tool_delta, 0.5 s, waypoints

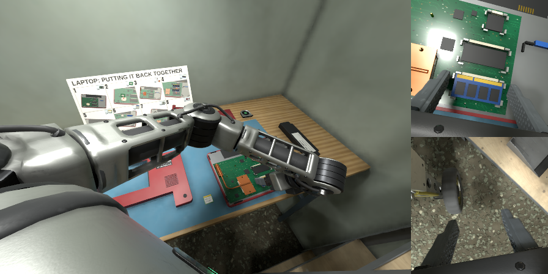R 213 851 -279, 12 99 10, 94 -8 -33, 60. L 221 465 245, -15 88 44, 95 0 32, 80. Base. Head 28 47. Camera 1349, 0 73 68, 100 0 0

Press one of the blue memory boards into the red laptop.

R500500500 L505500493500501500496 B500500500
